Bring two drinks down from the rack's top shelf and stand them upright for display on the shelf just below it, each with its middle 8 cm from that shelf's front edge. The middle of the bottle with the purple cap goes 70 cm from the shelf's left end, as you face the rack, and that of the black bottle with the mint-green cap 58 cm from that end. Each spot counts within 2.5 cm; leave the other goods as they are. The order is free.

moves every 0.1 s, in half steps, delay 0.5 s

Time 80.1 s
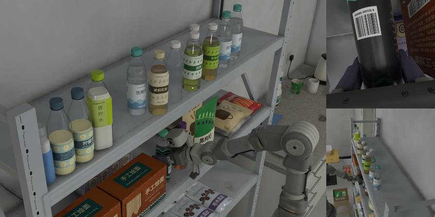C532 R503759582419538545451500413065e611692516

hold
R500498500500500500500
hold
hold
hold
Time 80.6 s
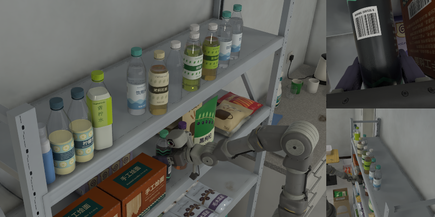C532 R503759582419537546451500413065e611692517

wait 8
R500500500500500500519
hold
hold
hold
hold
hold
R504500498
R517500492
R533500480
R556498469
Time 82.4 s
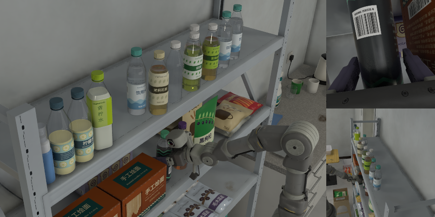C532 R503759582419537546451500413084e611692517

R574496459
R583488452499500497500
R585474449496502495500
R578448449494504491500
R570424451491504488497
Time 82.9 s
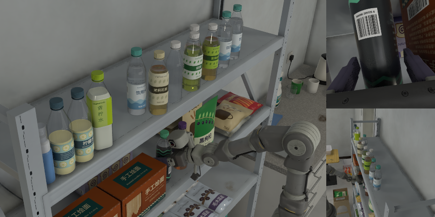C532 R505759581419537546451500413084e613692515

R557402457490504485500
R546386463492504483500
R537376471490504485492
R530370474492502486487
R522368479491502488500
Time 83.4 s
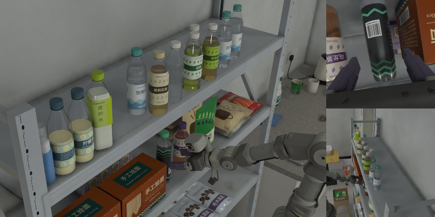C532 R521755571420539546450500413084e631693504

R518366485493500489482
R512366488493500489500
R507366492495500490496
R499366497495498490500
R492366502495498492500
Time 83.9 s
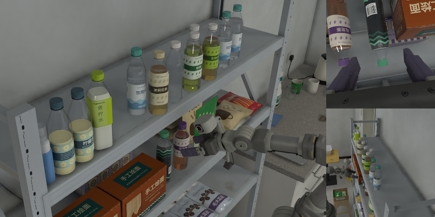C532 R531733563426550545448500415084e648699497

R482372510495496492500
R476382516495496492500
R473404517
R476428516498498496500
R484458511
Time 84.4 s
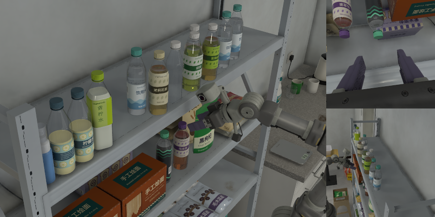C532 R533705561431559543447500415062e646698500

R492478505
hold
hold
hold
hold
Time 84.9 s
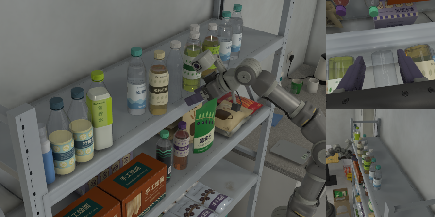C532 R529682563433564539449500414062e630693508

hold
hold
R500494500
R500484500e501484503
R500468500e501468503
R500454500e501452503
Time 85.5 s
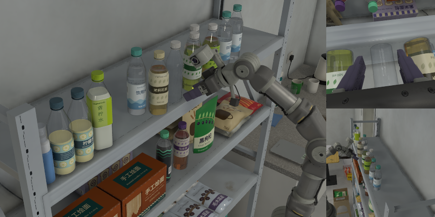C532 R528680564433564539450500414062e627692509

R502442501e496446502
R500436500e493444503
R500436500e492444502
R500442500e497446501
R500446500e500446500
R500446500e500446500
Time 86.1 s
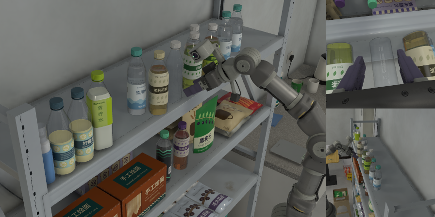C532 R528674564433564539450500414062e627689510

R500444500e500446500
R500444500e500446500
R500446500e500446500
R501446498e500446500
R501448498e501446498
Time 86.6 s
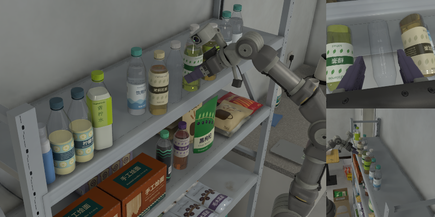C532 R528662564433564539450500414062e626677510

R500448500e503446499
R500446500e500446500
R500446500e500446500
R500450500e503446499
R500460500e508448498
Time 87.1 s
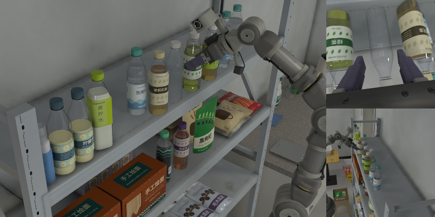C532 R528650564433564539450500414062e626666510

R500474500e508464498
hold
hold
R500498500
hold
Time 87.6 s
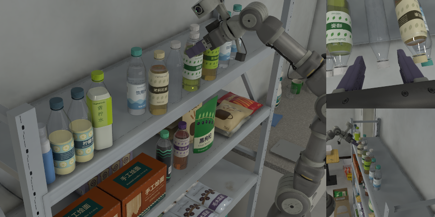C532 R528640564433564539450500414062e626655510

hold
R489504507
R473510517
R457514525
R445514532
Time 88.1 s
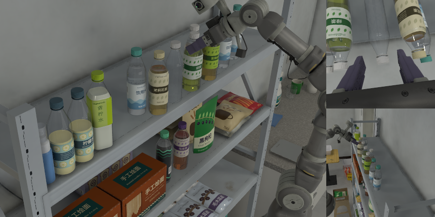C532 R528637564433564539450500414062e628650510

R445510532
R449506530
R457502525
R464500520
R476500513
hold
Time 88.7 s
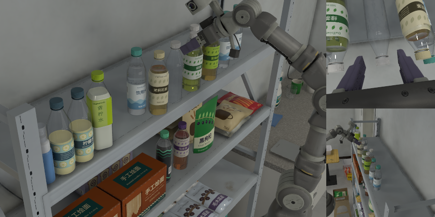C532 R523639568433564539450500414062e623650512

hold
R503498499500500500460
R503498499500500500460
R500498500500500500460
hold
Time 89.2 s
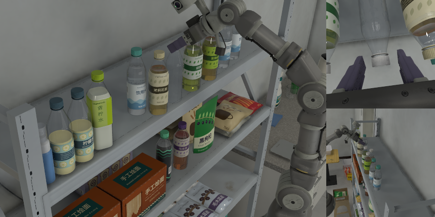C532 R514640573434564539450500414062e614649515

R500500500500500500460
R501500498500500500461
hold
R500500500
R500498500
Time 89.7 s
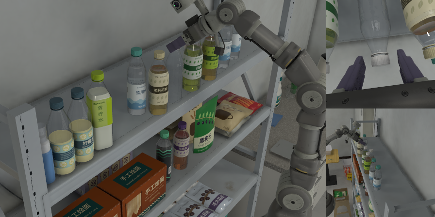C532 R513640573433564539450500414061e614649515

R500492500
R500484500
R500478500
R502476501
hold
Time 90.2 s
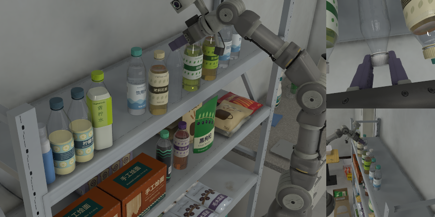C532 R513640573433564539450500414032e614649515

R500490500
hold
R501498498
hold
hold
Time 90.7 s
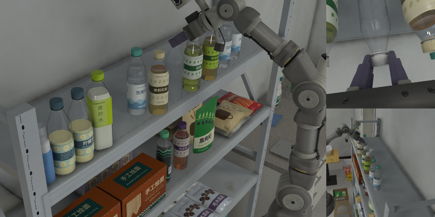C532 R513637573433564539450500414032e612650516

R518500490
R537498478
R558494458500498500500
R568488438500496500500
R554480418500490500500
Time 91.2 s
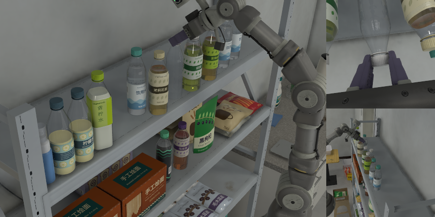C532 R513636573433564539450500414032e611650517

R530476404500482500500
R495478389500476500500
R466486379498470499500
R439496381498468499500
R418502389498466499500
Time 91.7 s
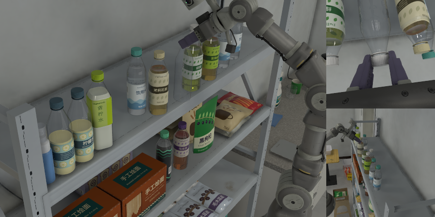C532 R522635566433563538451500413032e619649513

R396508409500468500500
R381512430500472500500
R370516451499476502500
R367518468499482502500
R375518487499488502500
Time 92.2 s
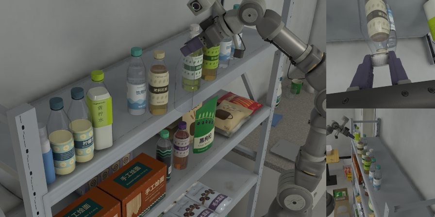C532 R519632543427564526467500406032e624650511

R391518499499492502500
R418518504
R445518506
R472518504
R492518502
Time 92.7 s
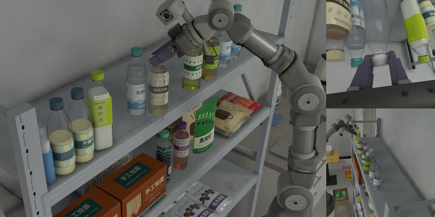C532 R494635531424564512484500401032e606650515

R500514500
hold
hold
hold
hold
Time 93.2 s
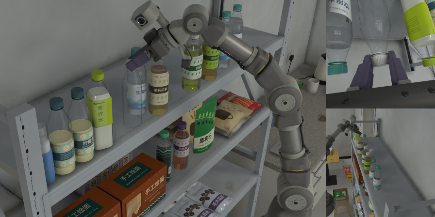C532 R480639531424564510487500401032e591653518

hold
R500500500500500500531
hold
hold
hold
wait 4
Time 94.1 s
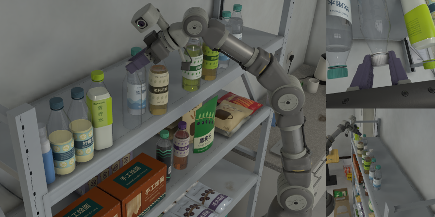C532 R480640531423563510487500401032e593652517

R510498499
R525498497
R548496494
R573496491
R596496488
R609498487
R612498486
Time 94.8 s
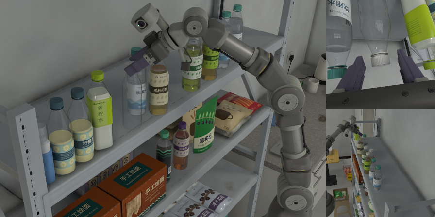C532 R480640531423564510487500401063e593652517

R607500486
R589500489
R569500491
R545500495
hold
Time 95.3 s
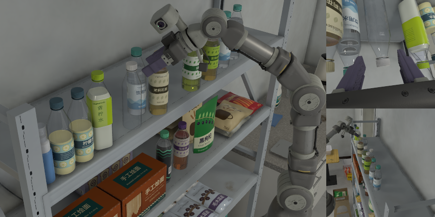C532 R494640529423563510487500401063e609650514

hold
hold
hold
hold
hold
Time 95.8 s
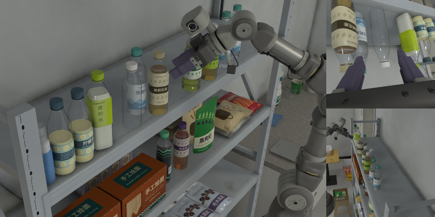C532 R512640527423563510487500401063e626650510

hold
hold
hold
hold
hold
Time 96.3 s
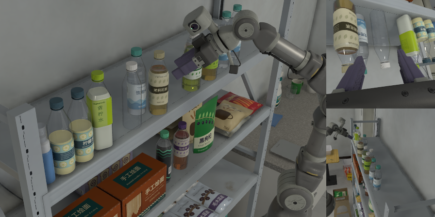C532 R513640527423564510487500401063e627650510

hold
hold
hold
hold
hold
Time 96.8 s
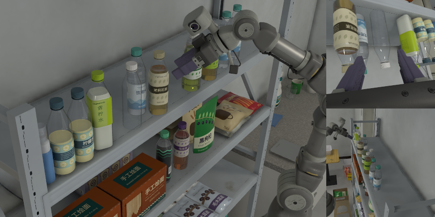C532 R513640527423564510487500401063e627650510

done
